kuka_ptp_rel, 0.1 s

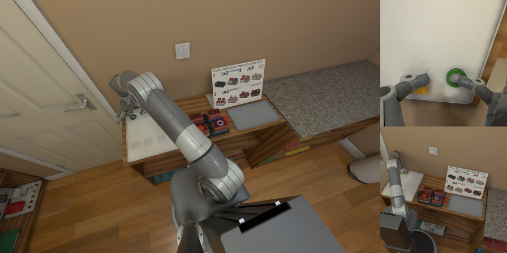R joints -26 59 -1 63 -17 68 -85, 702 298 30, 0 0 -100, -2 100 0, 53, tips 0 -39 162, 30 125 157, 0 37 164, -30 125 157. Torso joints 793. Base. Camera 6 133 789, 51 -19 -84, -34 -94 0

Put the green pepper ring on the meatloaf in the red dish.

PTP_REL {A1 0.16, A2 0.41, A3 0.68, A4 -0.78, A5 -0.84, A6 0.47, A7 -2.97}
GRIP(53.0)
